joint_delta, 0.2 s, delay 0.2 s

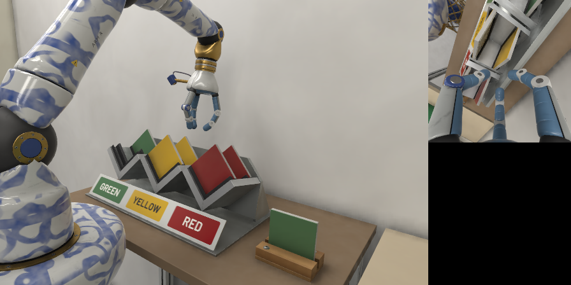R joints -13 30 5 77 -1 83 5, 511 142 235, -18 -2 -98, 96 22 -18, 36, tips 0 -28 146, 22 13 147, -22 13 146. Torso joints 508. Base. Camera -1 -549 381, 62 75 -22, 77 -64 2

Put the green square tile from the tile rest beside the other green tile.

R626450485562541473349499t500501500i500500500m500500500 B500500500
